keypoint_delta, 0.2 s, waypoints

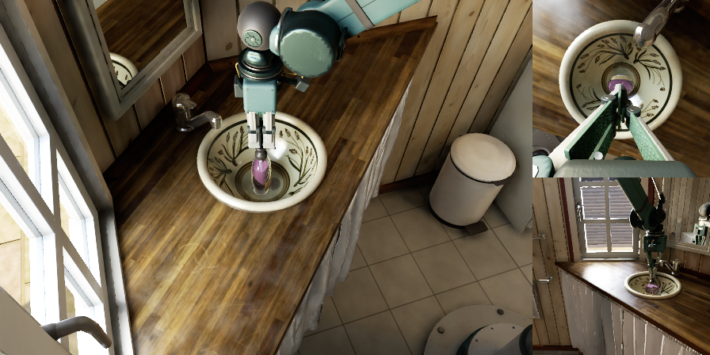R -9 812 734, 0 100 0, 4 0 100, 0. Camera 879, 0 79 61, 100 0 0

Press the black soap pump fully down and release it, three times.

R499512500500500496500500505
